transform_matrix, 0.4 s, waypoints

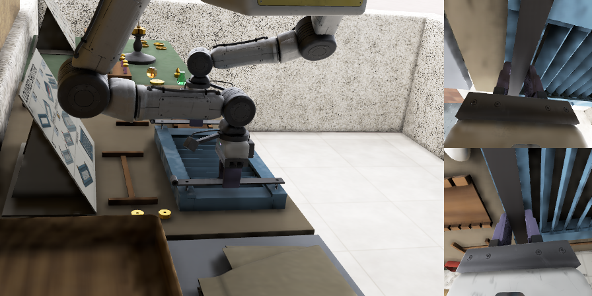R 445 -91 867, 0 0 -100, -94 33 0, 27. L 58 45 866, 0 -1 -100, 94 -33 0, 27. Base. Camera -943 767 1412, 77 -53 -36, -54 -84 9
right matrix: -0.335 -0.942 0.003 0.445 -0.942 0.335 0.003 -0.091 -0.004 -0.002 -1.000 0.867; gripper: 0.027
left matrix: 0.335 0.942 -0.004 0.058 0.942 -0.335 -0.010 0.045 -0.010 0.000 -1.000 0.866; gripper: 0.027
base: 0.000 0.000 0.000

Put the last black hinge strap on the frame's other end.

right matrix: -0.335 -0.942 0.004 0.445 -0.942 0.335 0.004 -0.091 -0.005 -0.002 -1.000 0.857; gripper: 0.000
left matrix: 0.335 0.942 -0.003 0.058 0.942 -0.335 -0.009 0.045 -0.009 0.000 -1.000 0.857; gripper: 0.000
